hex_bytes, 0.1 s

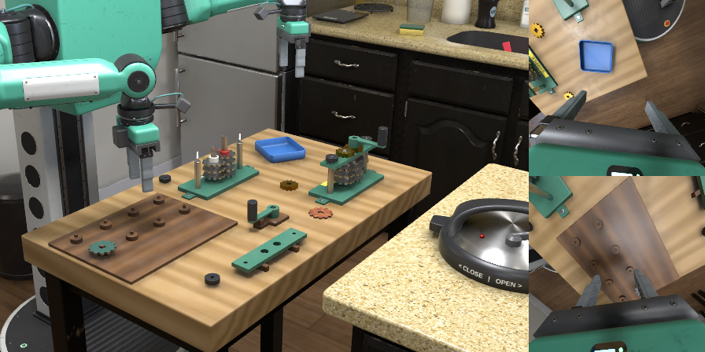R -233 584 1326, 1 100 0, 49 0 -87, 61. L 77 495 1852, 1 100 -2, -31 2 95, 110. Base. Camera 699, 1 40 92, 100 -1 0

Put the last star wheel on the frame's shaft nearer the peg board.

70989C8477F87F482271D800800800800800800000800800800
